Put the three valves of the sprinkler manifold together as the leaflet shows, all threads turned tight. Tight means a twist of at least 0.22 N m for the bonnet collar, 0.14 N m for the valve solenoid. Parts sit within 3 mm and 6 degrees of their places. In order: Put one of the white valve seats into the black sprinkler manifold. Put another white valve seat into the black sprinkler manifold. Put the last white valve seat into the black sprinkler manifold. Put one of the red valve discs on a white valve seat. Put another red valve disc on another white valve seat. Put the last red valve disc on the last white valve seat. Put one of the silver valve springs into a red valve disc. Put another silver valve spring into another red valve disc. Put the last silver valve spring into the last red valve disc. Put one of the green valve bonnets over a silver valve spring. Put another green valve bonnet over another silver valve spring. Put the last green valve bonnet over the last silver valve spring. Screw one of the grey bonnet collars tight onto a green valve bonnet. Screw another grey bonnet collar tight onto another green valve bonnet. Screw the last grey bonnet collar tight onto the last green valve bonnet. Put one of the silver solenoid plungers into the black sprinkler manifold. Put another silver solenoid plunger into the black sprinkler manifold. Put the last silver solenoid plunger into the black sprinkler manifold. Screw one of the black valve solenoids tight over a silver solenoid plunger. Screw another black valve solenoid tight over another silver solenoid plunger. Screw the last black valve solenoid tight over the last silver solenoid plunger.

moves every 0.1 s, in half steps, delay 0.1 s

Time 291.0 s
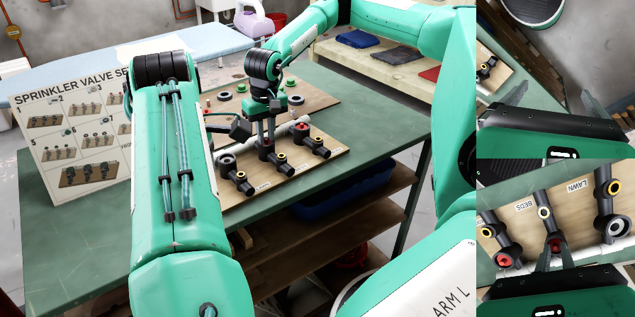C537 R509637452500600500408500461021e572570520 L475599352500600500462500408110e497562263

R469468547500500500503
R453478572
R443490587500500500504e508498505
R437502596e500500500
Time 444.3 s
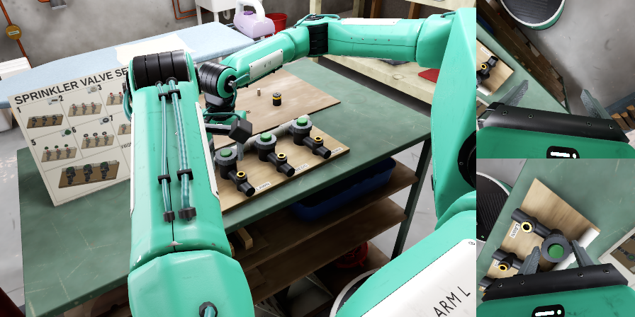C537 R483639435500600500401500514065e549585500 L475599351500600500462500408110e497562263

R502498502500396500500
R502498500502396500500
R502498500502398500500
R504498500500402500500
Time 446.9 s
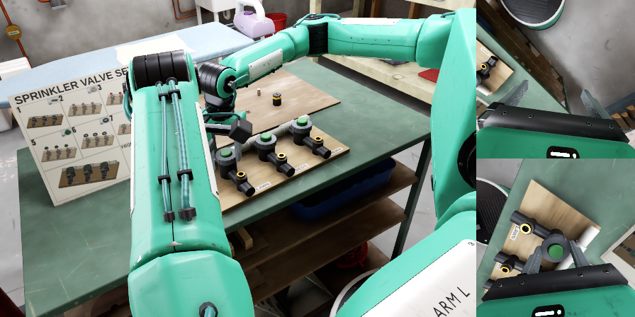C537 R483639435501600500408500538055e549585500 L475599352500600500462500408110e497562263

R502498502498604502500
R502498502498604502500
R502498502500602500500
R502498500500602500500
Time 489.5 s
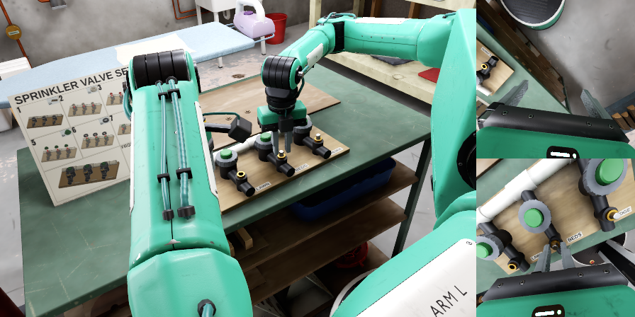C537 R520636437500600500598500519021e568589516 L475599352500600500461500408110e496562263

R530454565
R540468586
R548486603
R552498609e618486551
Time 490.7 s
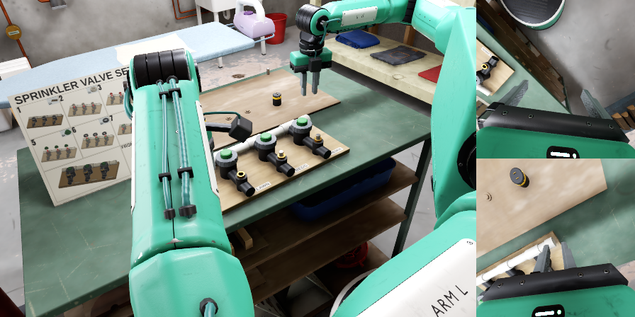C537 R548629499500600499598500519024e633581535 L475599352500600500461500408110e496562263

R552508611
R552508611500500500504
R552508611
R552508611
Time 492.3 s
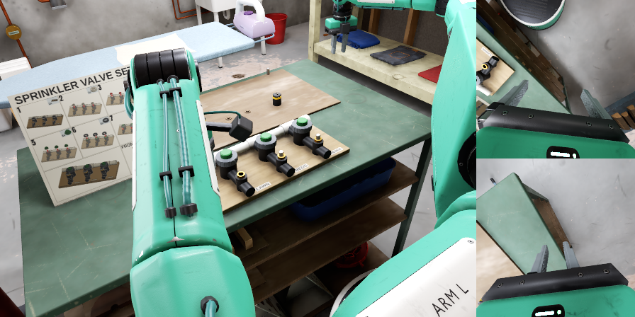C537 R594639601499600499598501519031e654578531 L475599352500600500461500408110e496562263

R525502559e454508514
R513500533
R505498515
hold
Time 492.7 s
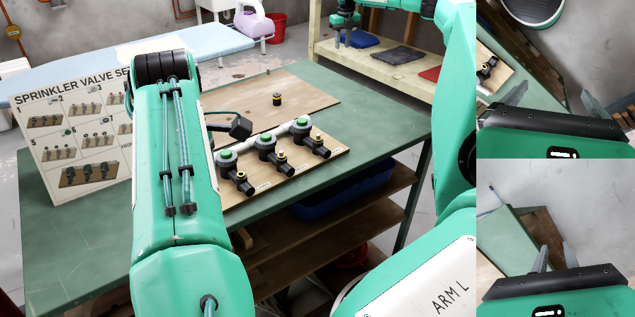C537 R599640612499600499598501519031e648579533 L475599352500600500461500408110e496562263

hold
hold
hold
hold
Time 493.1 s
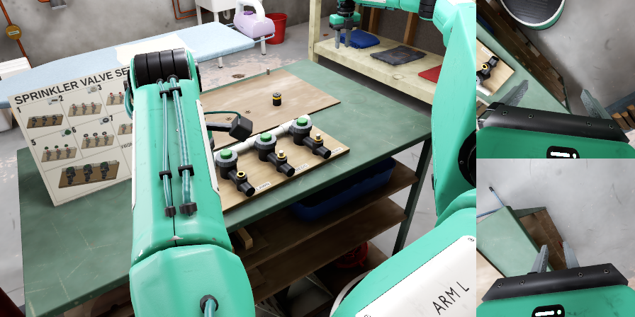C537 R600640613500600500598500519031e647579533 L475599352500600500461500408110e496562263

R500496496
R500494496
R500494496
hold
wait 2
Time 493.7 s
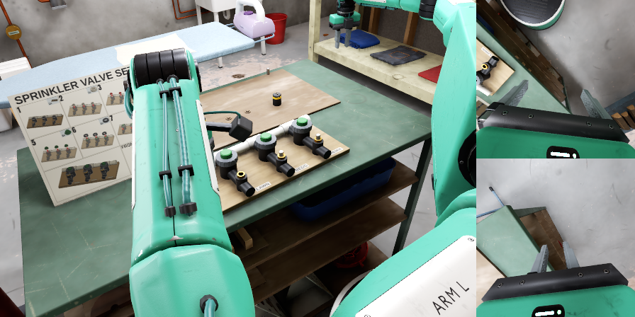C537 R599640612500600500598500519031e648579533 L475599352500600500461500408110e496562263

B500500509
B500500525
B500500542
B500500554
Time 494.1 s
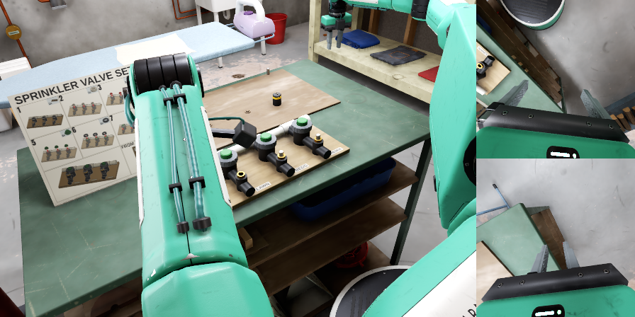C537 R582640611499600500597501526031e636579534 L477599342500600500468500405110e504562255

B500500562
B500500564
B500500561
B500500553
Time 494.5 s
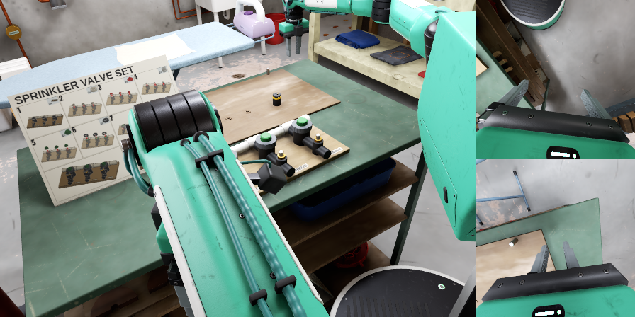C537 R538640599500600500590500543031e605579535 L485599316500600500486500401110e528562235

B500500540
B500500524
hold
hold
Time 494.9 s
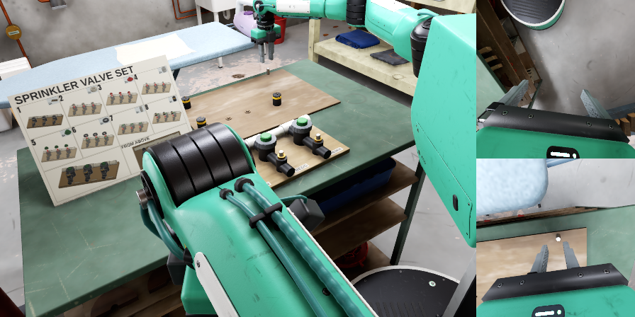C537 R520639592500600500586500551031e592579534 L489599306500600500494500400110e539562229

hold
hold
hold
hold
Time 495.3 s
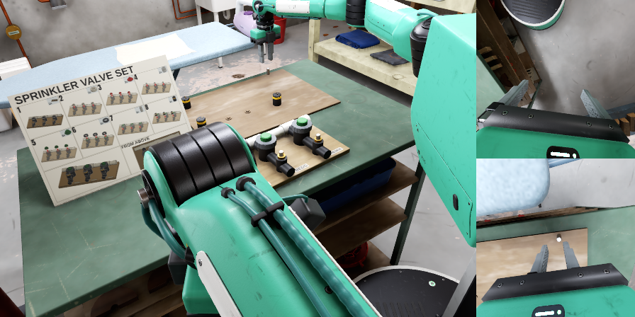C537 R520640592500600500586500551031e592579534 L489599306500600500494500400110e539562229

hold
R504502500
R506508501
R506520501
R508528503
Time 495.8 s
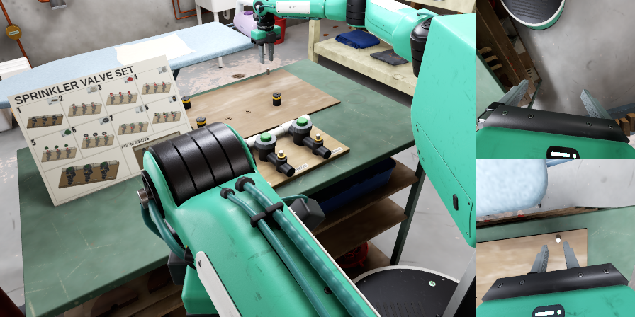C537 R520641593500600500586500550031e592579534 L489599306500600500494500400110e539562229

R506532503
R506530503
R504522500
R502512498
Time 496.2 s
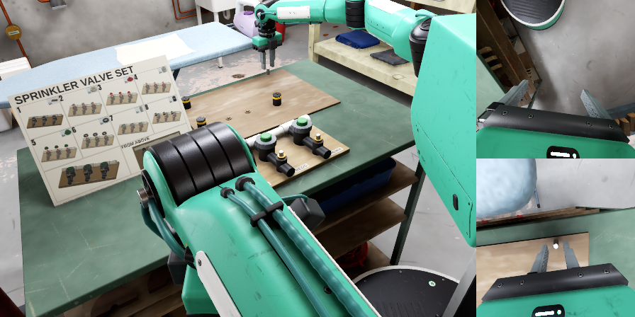C537 R521648594500600500586500550031e591580533 L489599306500600500494500400110e539562229

R502504498
hold
hold
R500496498500500500476
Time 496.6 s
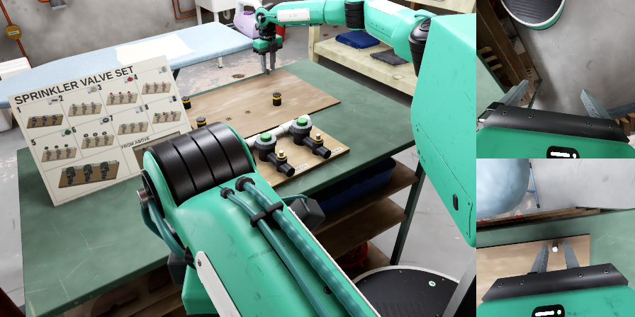C537 R522650594500600500586500550031e591581533 L489599306500600500494500400110e539562229

hold
hold
hold
hold
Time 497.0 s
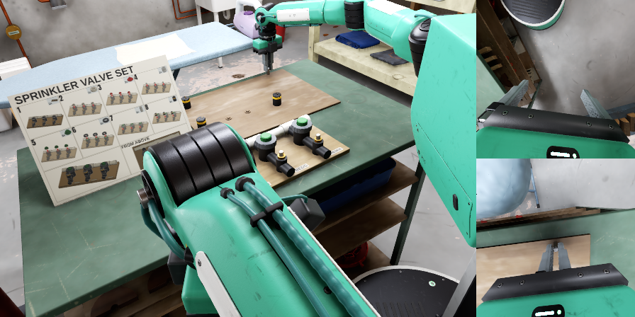C537 R521650594500600499586500550011e591581533 L489599306500600500494500400110e539562229

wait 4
R500496496
hold
hold
hold
R502484498
R502468498
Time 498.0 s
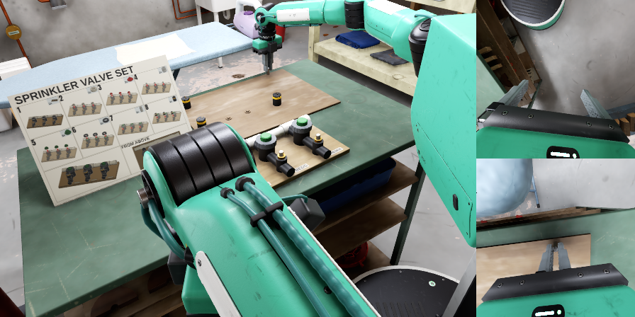C537 R521650594500600499586500550011e591581533 L489599306500600500494500400110e539562229

R501446490
R498428478
R494426455
R491438429
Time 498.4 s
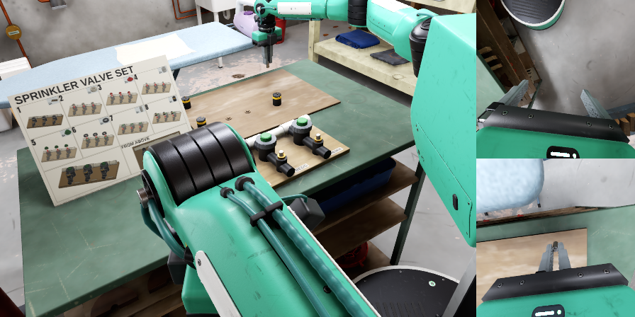C537 R521640592500600500586500550011e594578534 L489599306500600500494500400110e539562229

R487458406
R482478390
R481488382
R482490378
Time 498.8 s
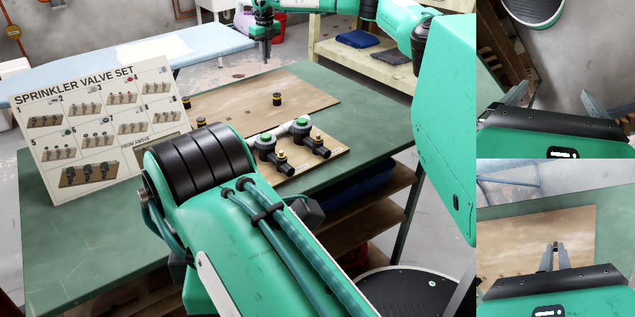C537 R518630573500600501586500550011e603575534 L489599306500600500494500400110e539562229

R482490378
R482490378
R480492378
R480492378
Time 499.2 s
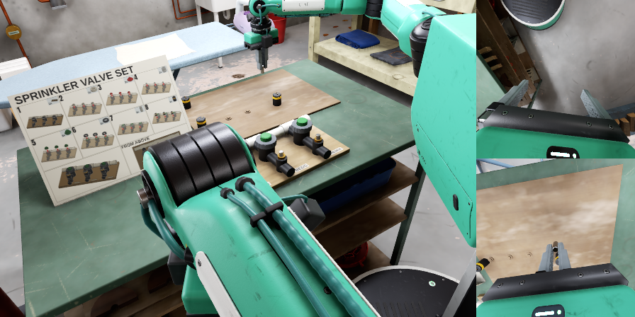C537 R513628547500600501586500550011e606574534 L489599306500600500494500400110e539562229

R480492376
R482492378
R482492378
R482492378e444510497
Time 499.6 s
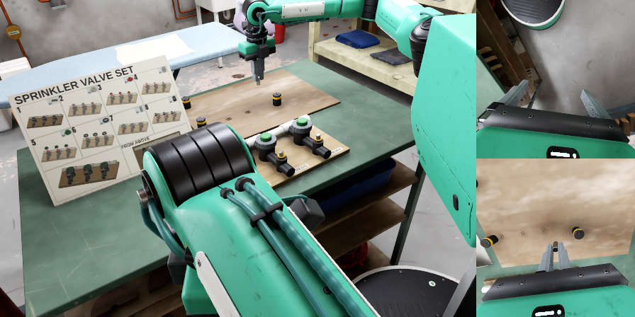C537 R508627521500600501586500550011e601576534 L489599306500600500494500400110e539562229

R482490378e436510494
R481490380e429510491
R481492382e423512487
R481492380
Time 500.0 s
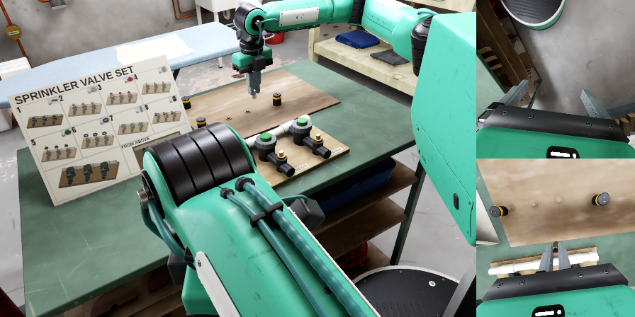C537 R503625491500600501586500550011e584579532 L489599306500600500494500400110e539562229

R481492380
R481494380
R481496380
R483498382
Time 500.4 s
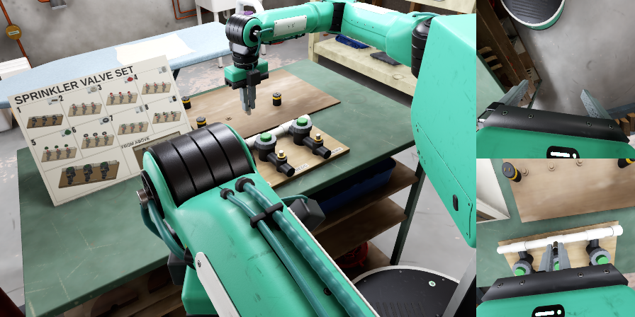C537 R499624465500600501586500550011e564582526 L489599306500600500494500400110e539562229

R483498382e401506446
R481498382
R481498380
R483500382
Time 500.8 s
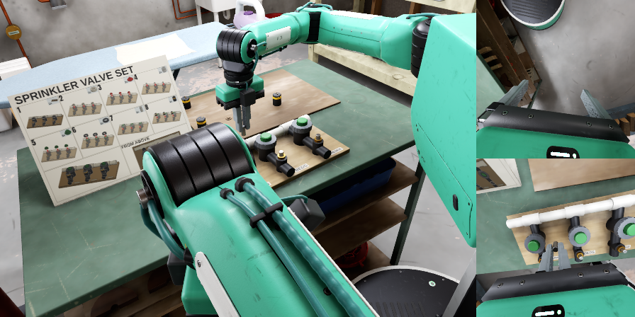C537 R494624439500600501586500550011e542584513 L489599306500600500494500400110e539562229

R483498382
R483498382498500500500
R483498382e423498406
R481498382500500500500
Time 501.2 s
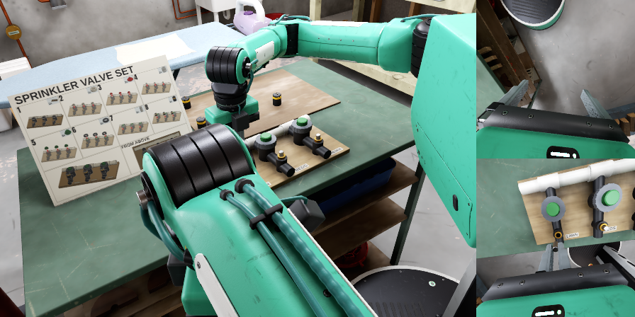C537 R490624413500600500586500550011e523585494 L489599306500600500494500400110e539562229

R481498384
R483498386
R486498396
R488498412
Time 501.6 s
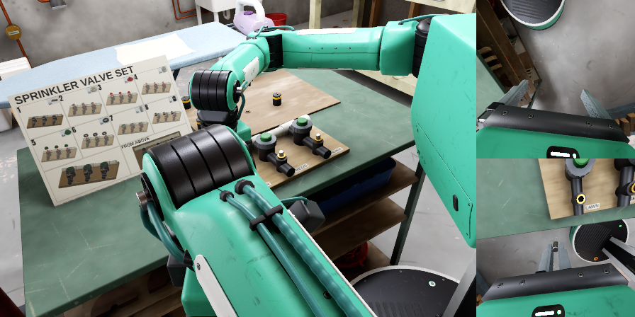C537 R485624390501600501586499550011e513584477 L489599305500600500494500400110e539562229

R492498439
R495498463
R497498486
R500498498
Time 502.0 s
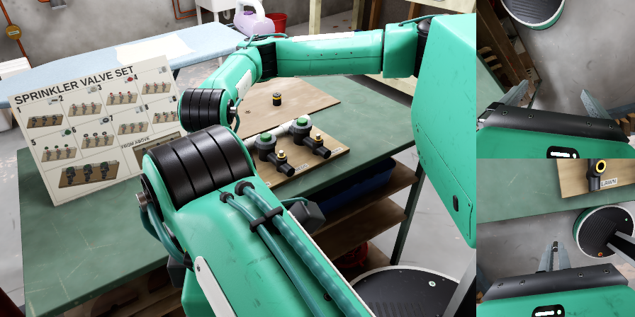C537 R483624375500600501586499550011e508584463 L489599305500600500494500400110e539562229

hold
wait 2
R502498502
R502498504
R503498506
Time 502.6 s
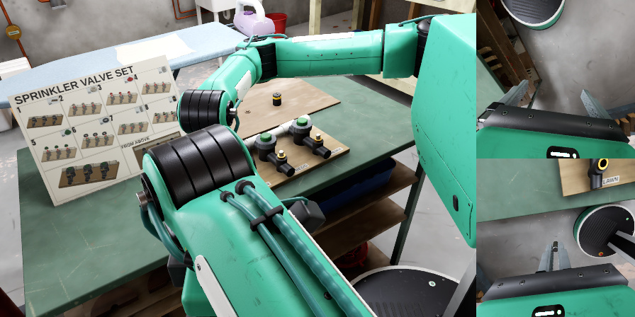C537 R483624374500600500586500550011e507584462 L489599305500600500494500400110e539562229

hold
hold
R502500502
hold
R502498502 B500500498
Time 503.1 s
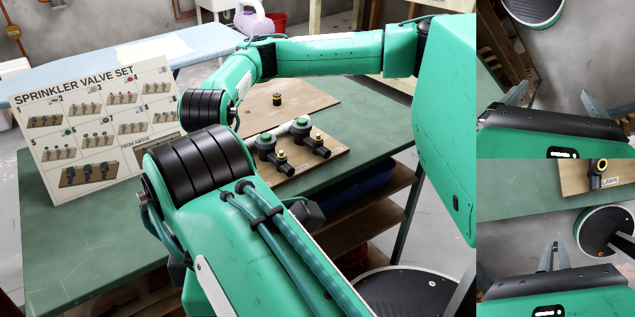C537 R483624375500600500586500550011e508584463 L489599305500600500494500400110e539562229

B500500487
B500500471
B500500455
B500500443
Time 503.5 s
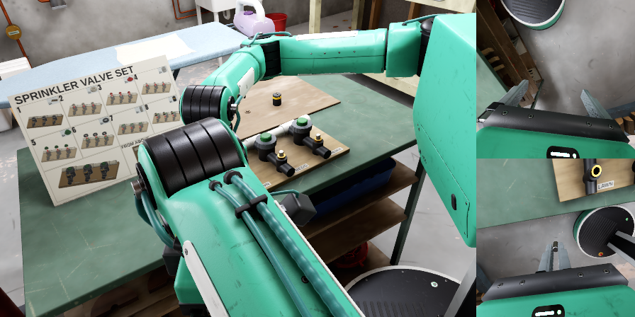C537 R483624381500600501588500547011e512584468 L487599311500600500490500400110e533562232

B500500436
B500500435
B500500439
B500500448
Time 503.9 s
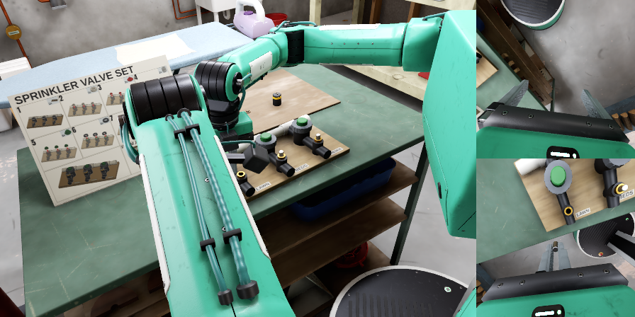C537 R487624406500600500596500529011e532584486 L478599337500600500472500404110e509562250

B500500461
B500500477
hold
hold
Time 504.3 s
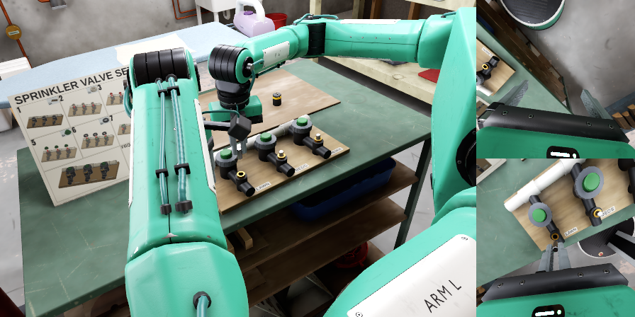C537 R493624421500600500598500518011e546584495 L475599354500600500460500408110e495562264

hold
hold
hold
R502506500
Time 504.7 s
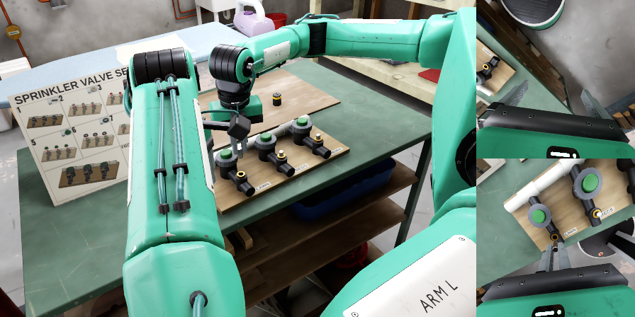C537 R493624421500600500598500517011e546584495 L475599354500600500460500408110e495562265

R502516496
R500528496
R500534496
R502530498
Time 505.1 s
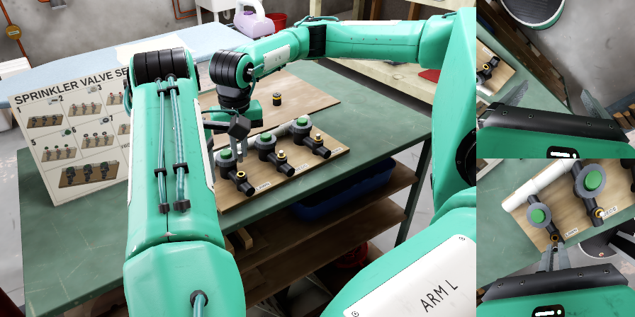C537 R492629420500600500598500517011e546587495 L475599354500600500460500408110e495562265

R502522500
R502510500
hold
hold
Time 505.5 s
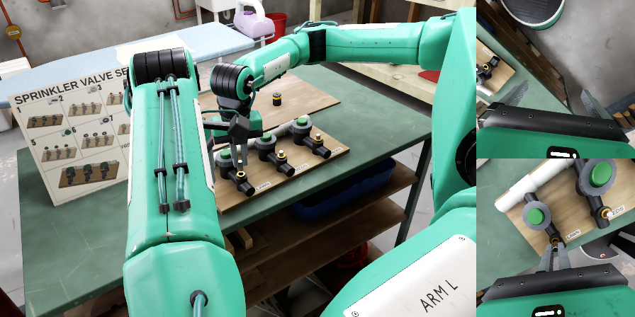C537 R492633420500600500598500517011e546589495 L475599354500600500460500408110e495562265

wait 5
R502500500
R502504500
R502508500
R502508500
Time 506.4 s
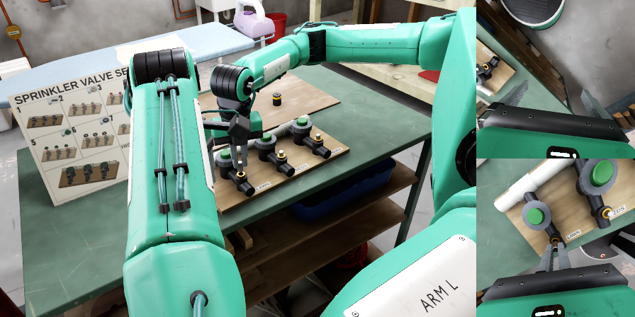C537 R492634420500600500598500517011e546589494 L475599354500600500460500408110e495562265

R502508500
R502508502
R502508502
R502508500
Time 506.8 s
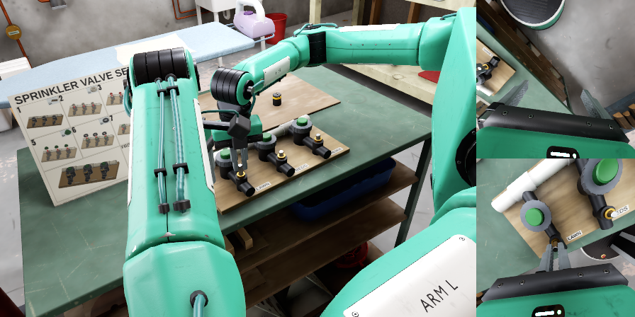C537 R492636420500600500598500517011e547590494 L475599354500600500460500408110e495562265

R504508500
R504508500
R502508500
R502506500
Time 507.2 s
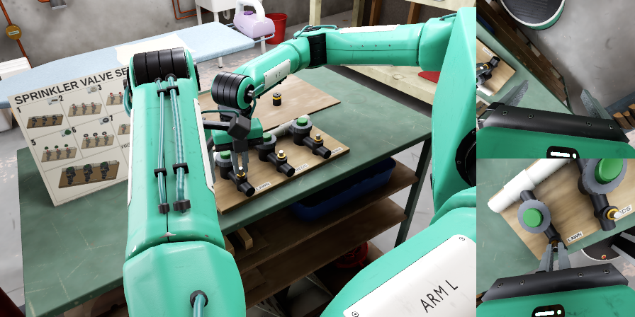C537 R492639420500600500598500517011e547592494 L475599354500600500460500408110e495562265

R502504502498500502510
R502502502
R502500500500500500500
hold
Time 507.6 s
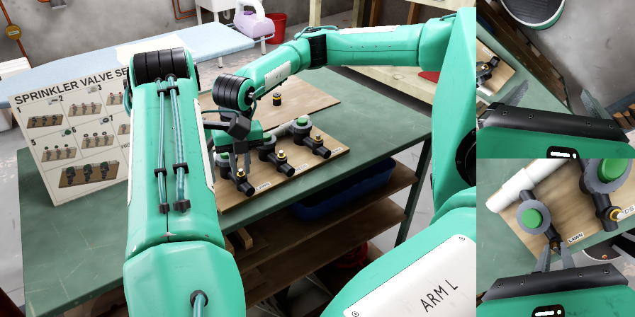C537 R492640420500600499598500517021e547592495 L475599354500600500460500408110e495562265

hold
hold
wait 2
R502486502500492500500
R503472506500482500500
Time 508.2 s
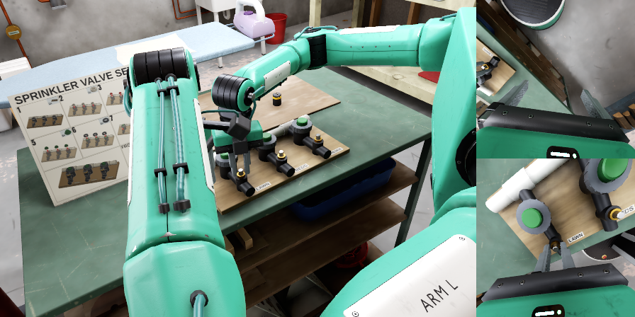C537 R492640420500600500598500518021e547592494 L475599354500600500460500408110e495562265

R508456517500466502500
R513448533500450502500
R518454560500436500500
R526466583502428500505
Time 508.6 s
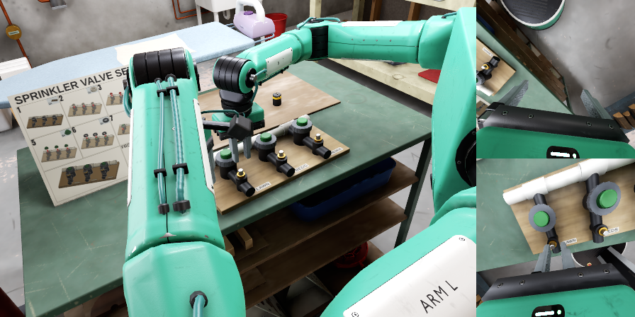C537 R494630425499600500588501547021e549587498 L475599354500600500460500408110e495562265

R531482599502426500500
R532496608500426500505
R534502612500424500500
R534502612502424500505
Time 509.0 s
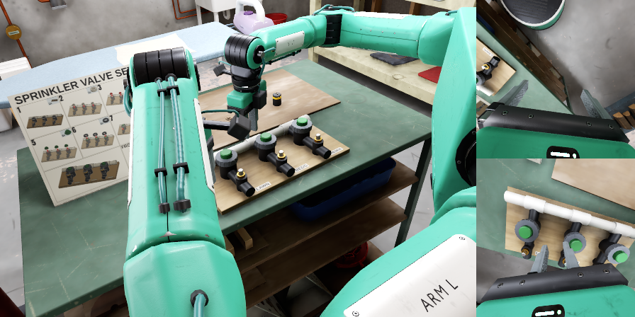C537 R501628450499600499542501591031e567584516 L475599354500600500460500408110e495562265

R534504610502424500500
R534506610502424500506
R534508612502424500500
R532512611502424500505
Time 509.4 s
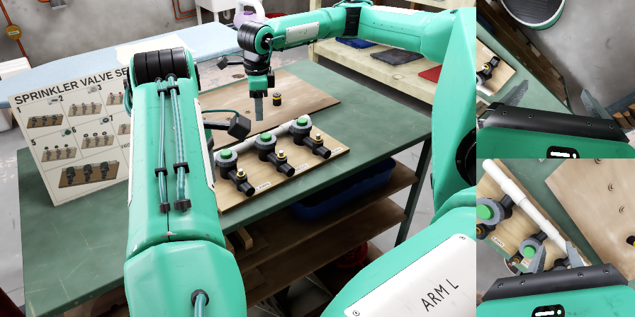C537 R508629475499600500486500599042e585584526 L475599354500600500460500408110e495562265

R532518610502426500500
R532520608502426500500
R532524608502424500500
R532526608502424500500e563496516
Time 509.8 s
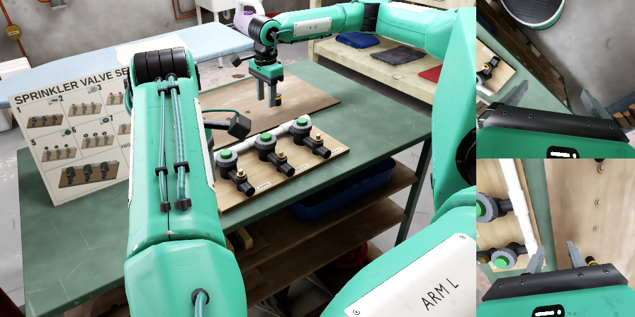C537 R514633496499600500440500580047e598584531 L475599354500600500460500408110e495562265

R532526608502424498500e557492513
R532524604502426500500
R529522593502432500500
R524518581502442500500
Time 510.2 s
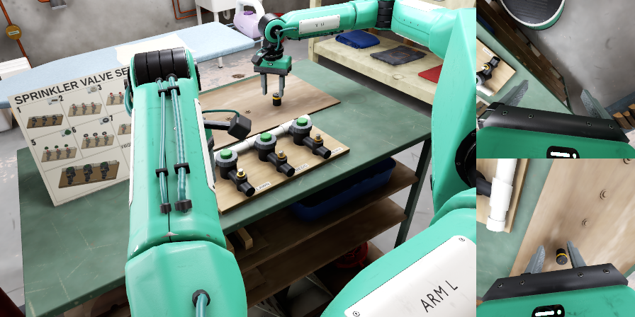C537 R521639519500600500407500536047e612583534 L475599354500600500460500408110e495562265

R517512558500458500500
R511506535500474500500
R505502515
R502498502502498500500
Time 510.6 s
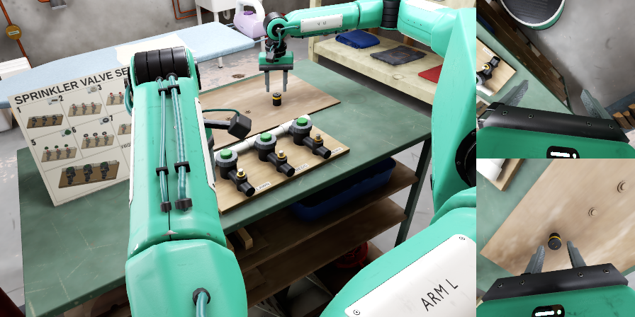C537 R524642531500600499400500509047e618584535 L475599354500600500460500408110e495562265

hold
R502498498
hold
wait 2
R502498496
